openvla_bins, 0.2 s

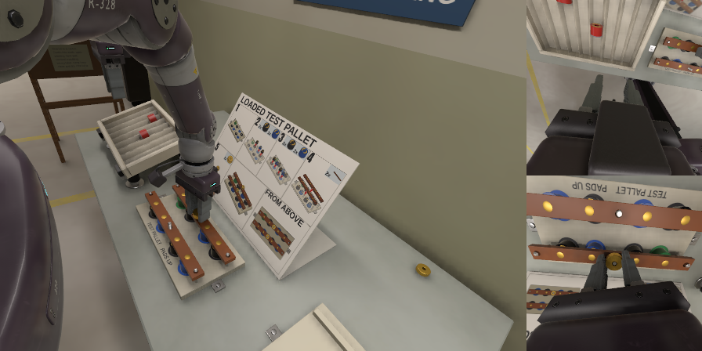R -155 87 631, -12 82 56, -78 -42 45, 29. L -373 -216 667, -11 81 58, 60 51 -61, 40. Base. Camera 514, 11 -81 -57

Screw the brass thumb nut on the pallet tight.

129 127 128 125 148 142 1 128 128 128 128 128 128 109 128 128 128
